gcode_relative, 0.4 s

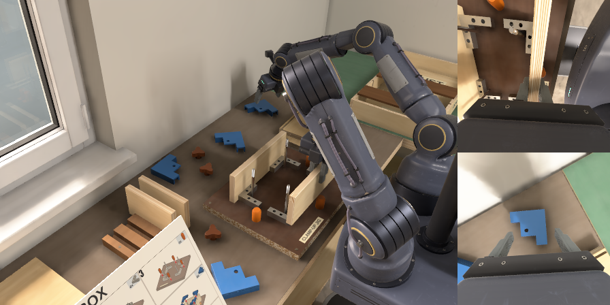R 699 -366 64, 37 -17 -91, -40 -92 0, 87. L 304 -5 111, 0 0 -100, -100 0 0, 18. Base. Camera -67 907 908, 48 -64 -60, -80 -60 1

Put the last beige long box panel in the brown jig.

T2 G91 G1 X-0.2 Y-0.7 Z-9.8 A0.0 B0.0 C0.0 S6.9
